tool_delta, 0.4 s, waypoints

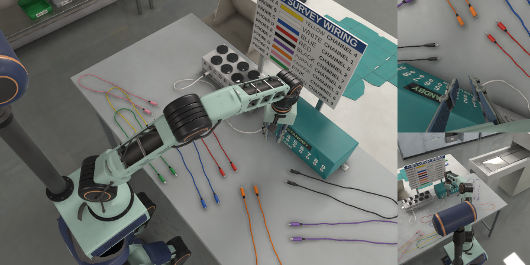R 242 1041 660, 1 100 1, -99 1 16, 32. Base. Camera 1134, -2 84 55, 100 2 0

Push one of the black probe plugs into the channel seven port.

R548445502499500409507 B500500500
